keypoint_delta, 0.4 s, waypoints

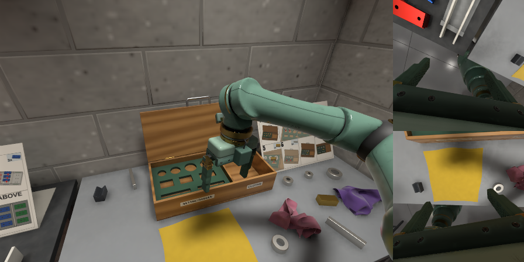R 75 349 343, -8 100 -5, 87 9 49, 110. L -427 349 36, 0 100 -1, 85 0 52, 110. Base. Head -31 31. Camera 629, 0 52 86, 100 0 0

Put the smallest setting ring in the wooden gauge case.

R503496503516512508515492512 L500500500
